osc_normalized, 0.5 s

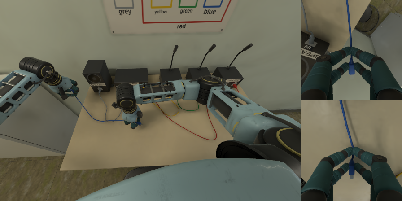R 375 -8 49, 1 -1 -100, 79 -61 1, 0, tips 19 -3 131, 19 7 132, -19 11 131, -19 -11 130. L 615 276 111, 31 3 -95, -24 97 -5, 0, tips 18 2 130, 19 -7 131, -19 -11 130, -19 11 131. Base. Head -17 55. Camera 124 -20 581, 54 -17 -82, -29 -96 0

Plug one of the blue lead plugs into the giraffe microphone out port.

[-0.004, 0.002, -0.085, 0.000, 0.000, 0.000, 1.00, 0.000, 0.000, 0.000, 0.000, 0.000, 0.000, 0.000, 0.000, 0.000, 0.000, 0.000, 0.000, -0.676, -0.023, -0.032, 0.036, 0.145, -0.159, 1.00, 0.000, 0.000, 0.000, 0.000, 0.000, 0.000, 0.000, 0.000, 0.000, 0.000, 0.000, 0.000, 0.000, 0.000, 0.000, 0.000, 0.000]
